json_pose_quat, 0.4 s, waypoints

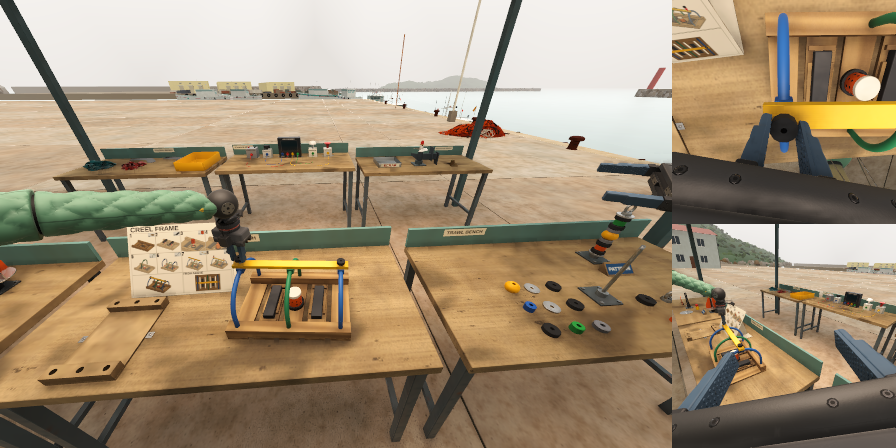R 586 -657 577, 63 77 -7, 76 -60 26, 110. L 783 287 250, 0 0 -100, -32 -95 0, 29. Base. Head -4 31. Camera 152 -10 757, 85 -6 -52, -7 -100 0
{"right": {"position": [0.586, -0.657, 0.577], "rotation": [0.208, -0.615, -0.396, -0.649], "gripper": 0.110}, "left": {"position": [0.783, 0.287, 0.250], "rotation": [0.001, -0.987, 0.162, 0.000], "gripper": 0.029}, "base": [0.000, 0.000, 0.000], "head": [-0.073, 0.539]}

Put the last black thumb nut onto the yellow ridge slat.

{"right": {"position": [0.584, -0.656, 0.578], "rotation": [0.209, -0.616, -0.398, -0.647]}, "left": {"position": [0.783, 0.287, 0.242], "rotation": [-0.004, -0.987, 0.162, -0.001], "gripper": 0.000}, "head": [-0.071, 0.538]}
